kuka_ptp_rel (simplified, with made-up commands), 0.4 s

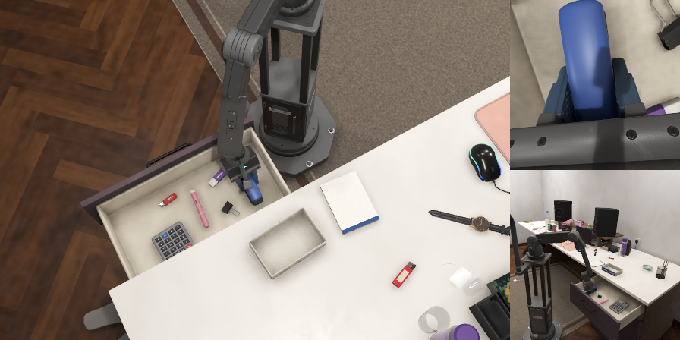R joints 6 73 85 72 19 61, 464 -5 645, 28 28 -92, 71 -71 0, 35. Camera 1000 255 2258, -33 -14 -93, -28 96 -5

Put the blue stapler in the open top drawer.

PTP_REL {A1 0.11, A2 1.56, A3 -1.29, A4 1.02, A5 0.01, A6 -1.20}
GRIP(0.1)
